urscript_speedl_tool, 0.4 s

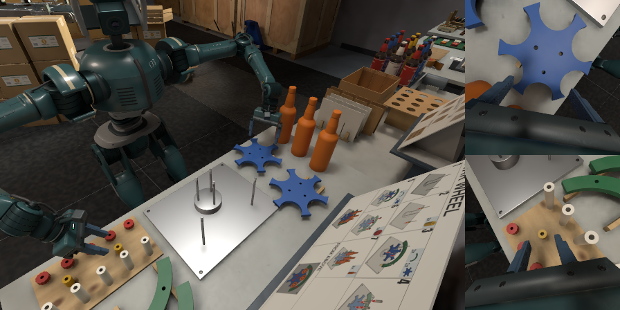R -344 653 363, 52 83 21, 37 0 -93, 48. L 160 646 879, -8 99 -15, -90 0 44, 110. Base. Camera 724, 2 65 76, 100 -3 0

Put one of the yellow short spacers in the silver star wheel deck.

speedl(in_tool([0.001, -0.002, 0.061, 0.00, 0.00, 0.00]), a=5) # right
rq_move(144) # right
speedl(in_tool([-0.001, 0.000, 0.000, 0.00, 0.00, -0.01]), a=5) # left
rq_move(0) # left
set_base([0.000, 0.000, 0.000])
